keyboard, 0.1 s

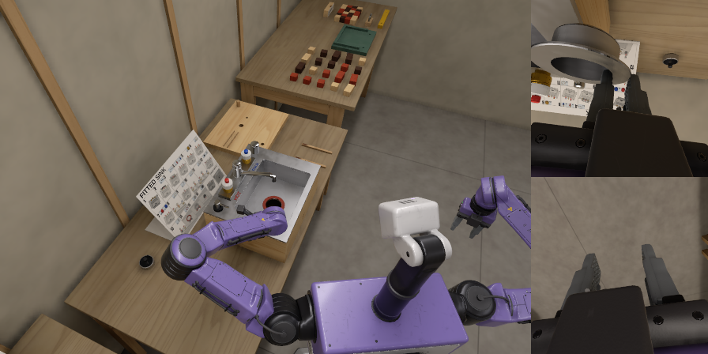R 661 995 628, 0 100 0, -85 0 52, 50. L -89 1078 681, -55 76 33, -53 -1 -85, 17. Base. Camera 1323, 0 76 65, 100 0 0

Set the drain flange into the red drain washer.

L> d15 r2 w18 e2 x17
